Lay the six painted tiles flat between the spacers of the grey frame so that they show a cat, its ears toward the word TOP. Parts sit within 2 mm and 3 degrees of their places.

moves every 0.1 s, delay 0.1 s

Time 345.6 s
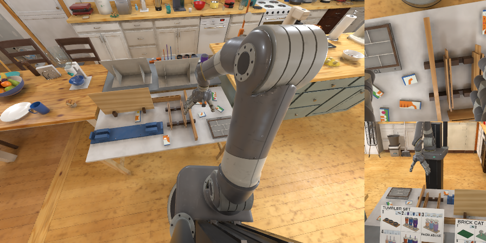C556 R529657380500600500400500503152t500408676i530590678m500590678r470590678e539531300

hold
B505500500
B517500500
B532500500
B545500500
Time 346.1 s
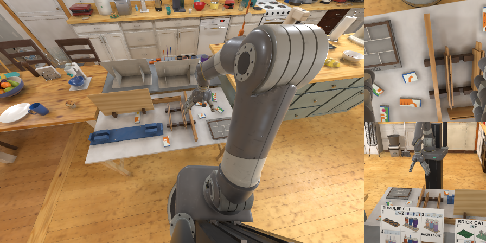C556 R528657381500600500400500503152t500408676i530590678m500590678r470590678e539531299

B552500500
B553500500
B548500500
B538500500
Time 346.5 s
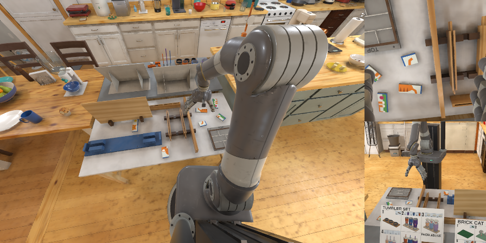C556 R528657380500600500400500503152t500408676i530590678m500590678r470590678e539531300

B524500500
hold
hold
R502503502t500501500i500499500m500499500r500499500 B500500500
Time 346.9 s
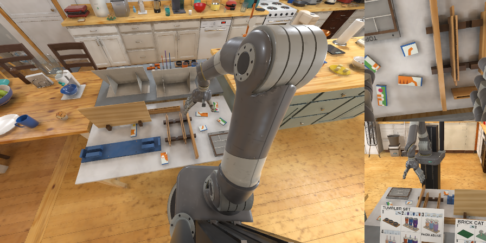C556 R528657381500600500400500503152t500408676i530590678m500590678r470590678e539531301

R504509509500501500500t500510500i500490500m500490500r500490500
R507518518500508500500t500512500i500488500m500488500r500488500
R510523523500516500500t500510499i500489499m500489499r500489499
R512527527500524500500t500508499i500490499m500490499r500490499
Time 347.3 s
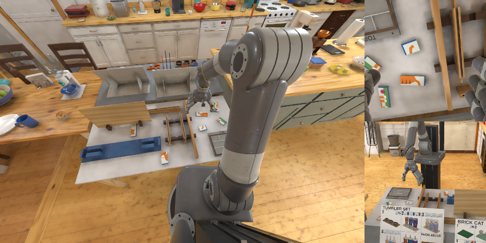C556 R531664387500600499401500516135t500419676i530578678m500578678r470578678e539536309

R512529530501531500500t500507500i500489500m500489500r500489500
R512528528501533500500t500506500i500488500m500488500r500488500
R511525525501533500500t500507500i500488500m500488500r500488500
R511524525501533500500t500508499i500488500m500488500r500488500
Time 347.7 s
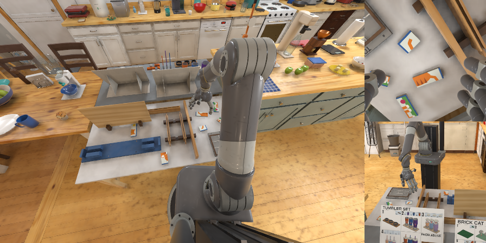C556 R536675398500600499417500555117t500426676i530566678m500566678r470566678e538543320

R510524525501533500500t500508499i500488500m500488500r500488500
R510524524501534500500t500509499i500488500m500488500r500488500
R510525524501534500500t500510500i500488500m500488500r500488500
R511527525501533500500t500511500i500488500m500488500r500488500
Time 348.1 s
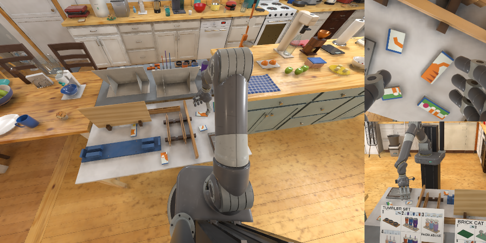C556 R541686409500600499455501589093t500435676i530551678m500551678r470551678e535553331

R511530526501532500500t500511500i500488500m500488500r500488500
R510531524502527500500t500511500i500488500m500488500r500488500
R508529520502521499500t500511500i500488500m500488500r500488500
R505522512501513500500t500512500i500489500m500489500r500489500
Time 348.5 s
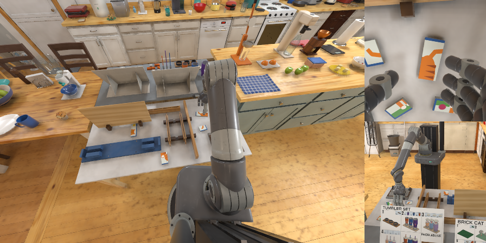C556 R545701421500600499502500600063t500449676i530535678m500535678r470535678e532571344

R502515505501505500500t500512500i500495500m500495500r500495500
R501507501t500512500i500496500m500496500r500496500
R500501500501500500500t500512500
Rt500508500i500499500m500499500r500499500
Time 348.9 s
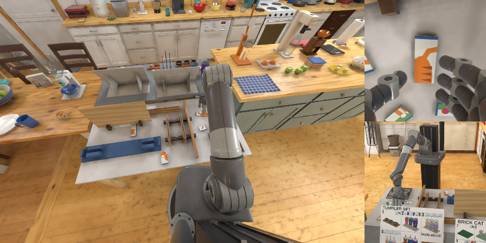C556 R546705422500600500507500600043t500462676i530528678m500528678r470528678e533574346

Rt500506498i500496499m500496499r500496499
Rt500503500i500499500m500499500r500499500
R499502500t500506498i500497499m500497499r500497499
R499511500t500501501i500501501m500501501r500501501
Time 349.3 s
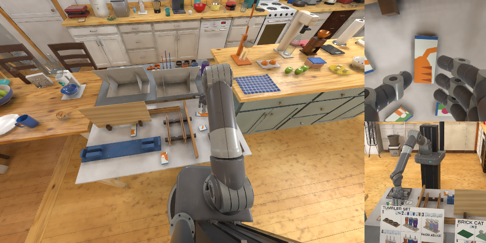C556 R546705422500600500507500600034t500468675i530526678m500526678r470526678e533574346

R499520501t500504500i500499500m500499500r500499500
R499524501t500510498i500495499m500495499r500495499
R499523502t500501501i500501500m500501500r500501500
R499518501t500498501
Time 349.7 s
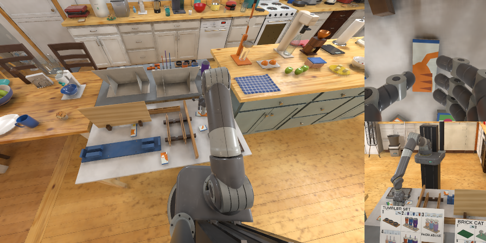C556 R545713422500600500507500600026t500474674i530524677m500524677r470524677e533579348

R500514500
R500509500
R500506500
R500503500
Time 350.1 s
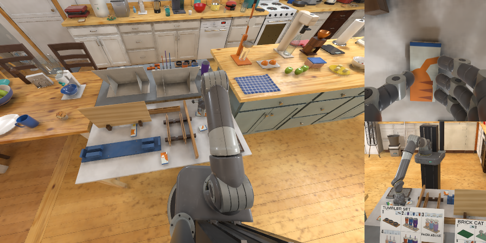C556 R545719423500600500507500600033t500471676i530527678m500527678r470527678e533584350

hold
hold
Rt500508500i500492500m500492500r500492500
Rt500502500i500499500m500499500r500499500
Rt500506498i500497499m500497499r500497499
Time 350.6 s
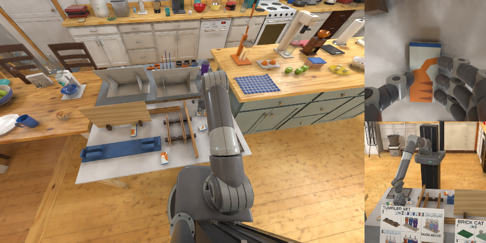C556 R545719423500600500507500600029t500473676i530525678m500525678r470525678e533584351

Rt500507498i500497499m500497499r500497499
Ri500496499m500496499r500496499
Rt500506499
Rt500507498i500496499m500496499r500496499
hold
Rt500508497i500495499m500495499r500495499
hold
Rt500510497
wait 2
R501497499
R501490498e497493497
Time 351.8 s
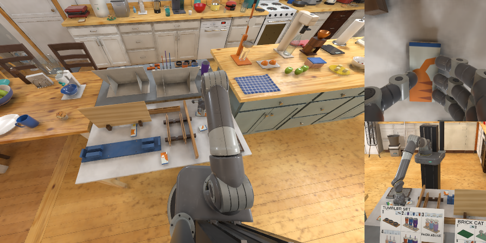C556 R545719423500600501507499600024t500476675i530523678m500523678r470523678e533583350

R503478494500499500500e497482492
R505470486500498500500
R510469474500498500500
R515475462499497500500
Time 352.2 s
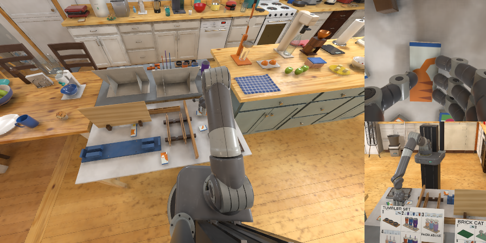C556 R547709418500600501505499600024t500476675i530523678m500523678r470523678e533571344

R517484455499496500500
R519493452499496500500
R519498452499496500500
R519499452499495500500
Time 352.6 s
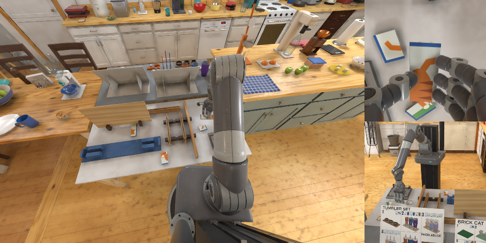C556 R555704398500600501500499600024t500476675i530523678m500523678r470523678e539558335

R519499451499495500500
R519500451499496500500
R519500452499496500500
R519500452499496500500
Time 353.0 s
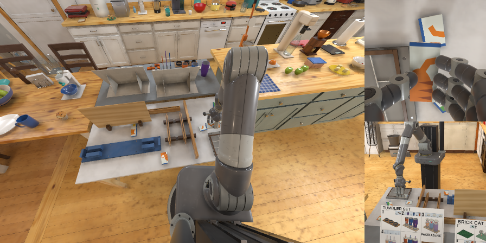C556 R563704377500600501492499600024t500476675i530523678m500523678r470523678e547549327

R519501451499496500500
R519503453499496500500
R516505459
R513508467500499500500
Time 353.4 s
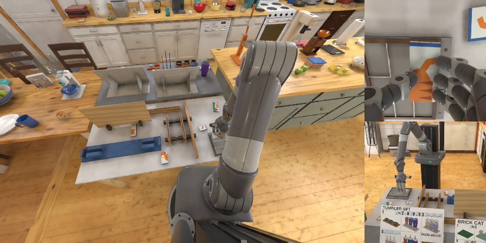C556 R572705356500600500486500599024t500476675i530523678m500523678r470523678e555544320

R508510479
R504510490499499500500
hold
R500501500
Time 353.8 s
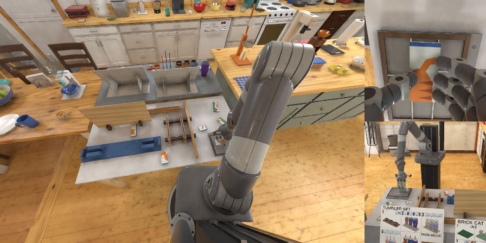C556 R575709348500600500485500599024t500476675i530523678m500523678r470523678e560546320

hold
hold
R500506501502500500500
R500511501505500499500
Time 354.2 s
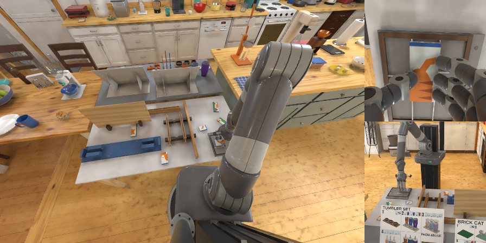C556 R575709348500600501485499599024t500476675i530523678m500523678r470523678e561546321

R501512499506500499500
R500510499505500499500
R500507499
R499504499
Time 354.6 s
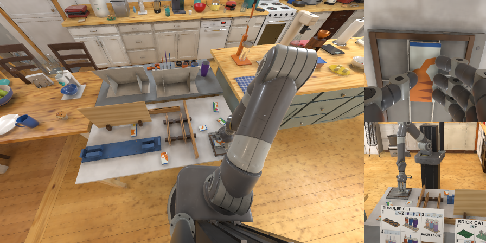C556 R575714348501600507485493599024t500476675i530523678m500523678r470523678e565549322

R498501498
R498500497
R499501498498500501500
R499502500495500501500
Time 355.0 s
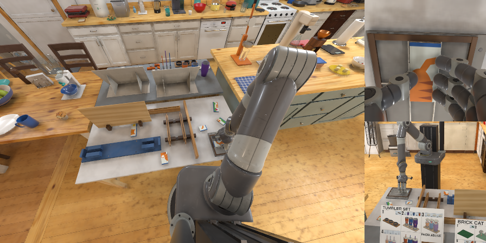C556 R575715348502600508485493599024t500476675i530523678m500523678r470524678e566550323

R499503501494500501500
R499503501495500501500
R500502501497500501500
hold
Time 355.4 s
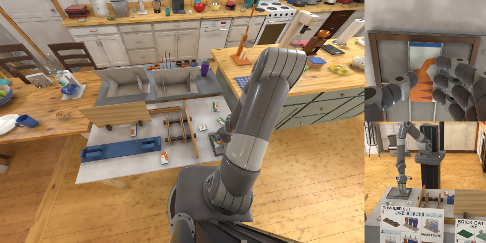C556 R575716348500600501485499599024t500476675i530523678m500524678r470524678e563551326

hold
Ri500494498m500494498r500494498
Rt500506498i500496499m500496499r500496499
R500500500t500501499i500499499m500499499r500499499
R500499500t500497500i500502500m500502500r500501500
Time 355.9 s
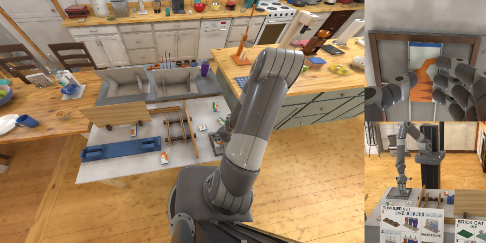C556 R575716348500600500485500599024t500476675i530523678m500523678r470524678e563551326

Rt500496500r500502500
R500498500
R500494500
R499488500
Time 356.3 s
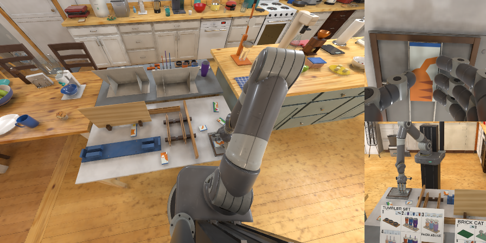C556 R575715348500600500485500599029t500473675i530525678m500525678r470525678e563551325

R497477501500503500500
R493467502500506500500
R484462503500509500500e467475475
R473463503499511500500
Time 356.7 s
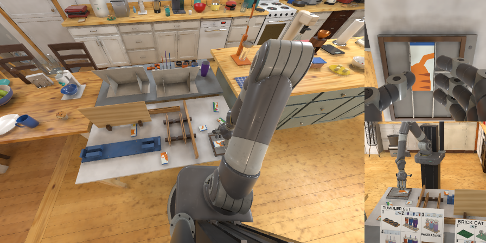C556 R571701349500600501493499600030t500472675i530525678m500525678r470525678e553541316

R461471506499513500500
R454481507499516500500
R451492507499517500500
R449498507500517500500
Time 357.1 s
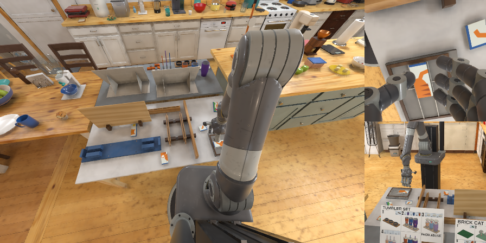C556 R555692351500600500513500599030t500472675i530525678m500525678r470525678e540536309

R450500506500517500500
R452500504500518501500
R454500501500518501500
R455499497500518500500
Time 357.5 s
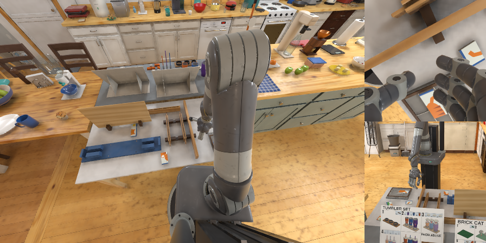C556 R530692353500600500542500591030t500472675i530525678m500525678r470525678e523536307

R455499494500518500500
R455500491500517501500
R457500487500517501500
R459500484500518500500
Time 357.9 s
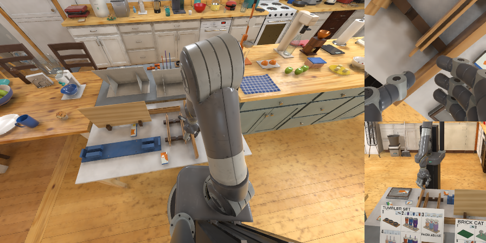C556 R511692349500600500565500576030t500472675i530525678m500525678r470525678e511537301

R459500480500518500500
R459500476500517500500
R460500473500517501500
R460500470500518501500
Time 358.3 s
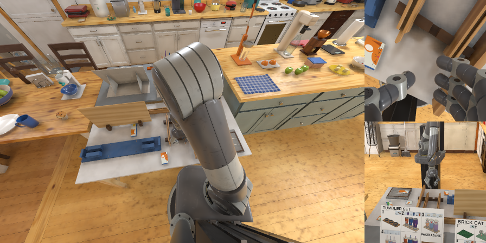C556 R493692339500600500583500555030t500472675i530525678m500525678r470525678e501537291

R460501469500517500500
R460505469500516500500
R462514470500515500500
R467522474499513501500
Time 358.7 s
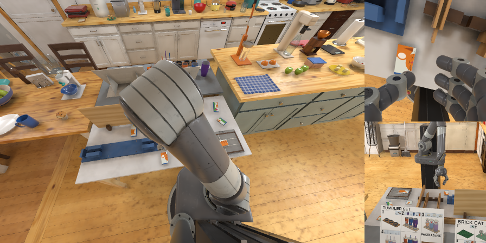C556 R475695326500600500595499532030t500472675i530525678m500525678r470525678e490539280

R477529482499510501500
R487531490500507501500
R495524496500504501500
R500514499500502501500
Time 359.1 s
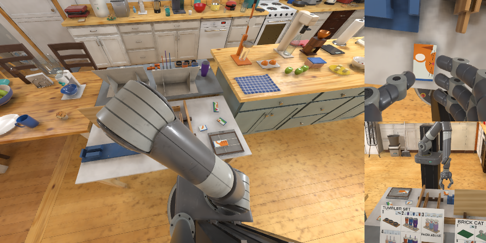C556 R468707320500600500598500521030t500472675i530525678m500525678r470525678e481546282

R501506501
hold
hold
hold
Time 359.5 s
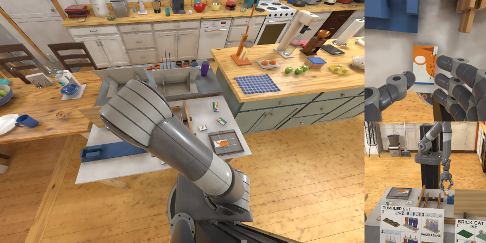C556 R468709320500600500598500520030t500472675i530525678m500525678r470525678e480548285

hold
hold
R500512499t500498500i500503500m500502500r500502500
R501523499
R500522500500501499500i500502500m500502500
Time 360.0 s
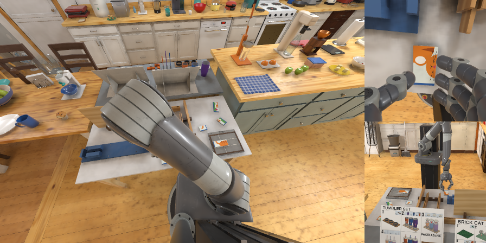C556 R468713320500600500598500520031t500471675i530526678m500526678r470526678e478551290

R500514500
R500509499
R500506500
R500503500
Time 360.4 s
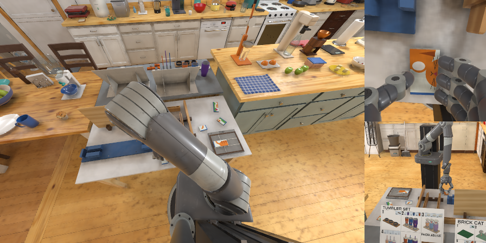C556 R468719320501600500598499519034t500470676i530527678m500527678r470527678e476555293

hold
hold
hold
Rt500507500i500492500m500492500r500492500
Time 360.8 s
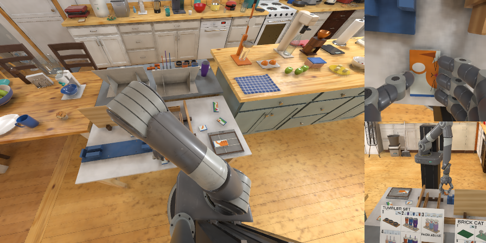C556 R468719320500600500598500519034t500471675i530527678m500527678r470527678e476555293

Rt500501500i500499500m500499500r500499500
Rt500505499i500498499m500497499r500497499
Rt500506499i500497499m500497499r500497499
Ri500496499m500496499r500496499
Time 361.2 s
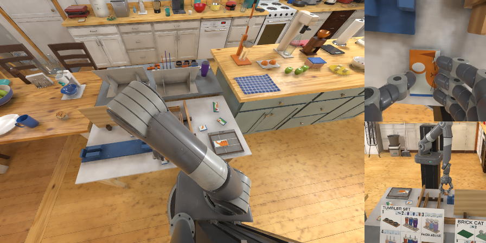C556 R468719320500600500598500519026t500475675i530524677m500524678r470524678e476555293

Rt500505499
Rt500505498i500497499m500497499r500496499
Rt500506498m500496499
Rt500507498i500496499
Rr500495499
Rt500508497i500495499m500495499
Rt500509497
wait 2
R500496500
R500489500
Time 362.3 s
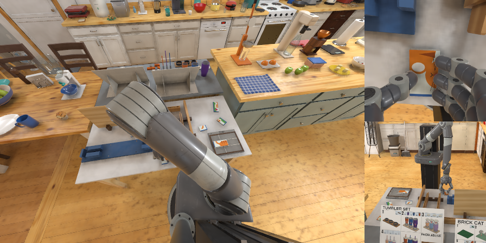C556 R468719320501600500598499520024t500476675i530523678m500523678r470523678e476555292

R501477501500498501500
R503466502500495500500
R509459506500492500500
R516457510500491500500
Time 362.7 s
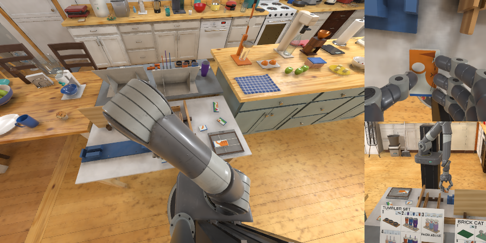C556 R469707321500600500597500525024t500476675i530523678m500523678r470523678e483545283

R527464517500490499500
R536474523500488499500
R541485527500487499500e524490514
R543493529499486499500e520495521
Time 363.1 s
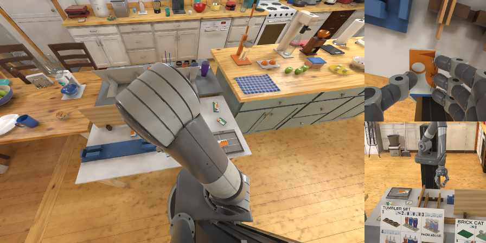C556 R482693329500600501591500541024t500476675i530523678m500523678r470523678e496537284

R544498528499486500500e520498525
R544500528500485500500e520499525
R545500527501484499500e521500525
R545499526501484499500e523500523
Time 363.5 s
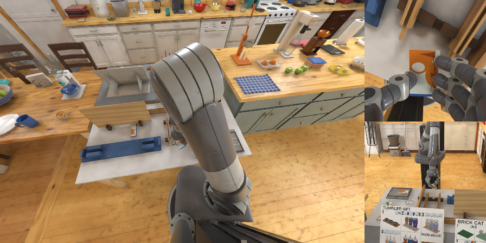C556 R501692341500600500580500560024t500476675i530523678m500523678r470523678e506536296

R546499523500484500500e525501522
R547500520500484500500e526501520
R549500518500483499500
R550500515500483499500
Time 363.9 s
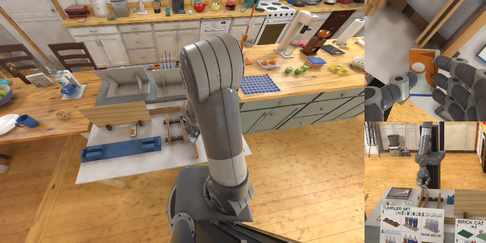C556 R522692351500600500562500579024t500476675i530523678m500523678r470523678e518537305

R550499511501483500500
R551499509501483500500
R552499506500484499500
R551500503500484499500
